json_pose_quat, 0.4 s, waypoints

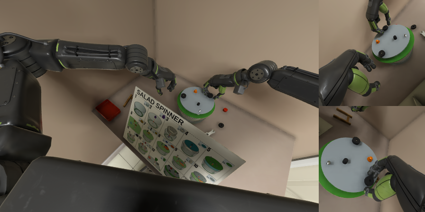R 506 -192 143, -1 -1 -100, 58 81 -1, 31, tips 14 23 124, 24 69 125, 6 70 125, -10 40 66, -21 39 60. L 452 36 196, 1 0 -100, -67 74 -1, 34, tips 15 -23 124, 23 -71 125, 6 -71 125, -10 -40 66, -21 -39 60. Base. Head 9 56. Camera 94 10 603, 55 8 -83, 15 -99 0
{"right": {"position": [0.506, -0.192, 0.143], "rotation": [0.003, -0.306, -0.952, 0.004], "gripper": 0.031, "thumb": [0.014, 0.023, 0.124], "index": [0.024, 0.069, 0.125], "middle": [0.006, 0.070, 0.125], "ring": [-0.010, 0.040, 0.066], "little": [-0.021, 0.039, 0.060]}, "left": {"position": [0.452, 0.036, 0.196], "rotation": [0.005, -0.361, 0.932, -0.002], "gripper": 0.034, "thumb": [0.015, -0.023, 0.124], "index": [0.023, -0.071, 0.125], "middle": [0.006, -0.071, 0.125], "ring": [-0.010, -0.040, 0.066], "little": [-0.021, -0.039, 0.060]}, "base": [0.000, 0.000, 0.000], "head": [0.150, 0.978]}

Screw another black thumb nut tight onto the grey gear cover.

{"right": {"position": [0.504, -0.191, 0.142], "rotation": [0.001, 0.034, -0.999, 0.004], "thumb": [0.015, 0.023, 0.124], "ring": [-0.010, 0.041, 0.066], "little": [-0.021, 0.039, 0.059]}, "left": {"position": [0.452, 0.037, 0.196], "thumb": [0.016, -0.023, 0.124]}, "head": [0.156, 0.977]}
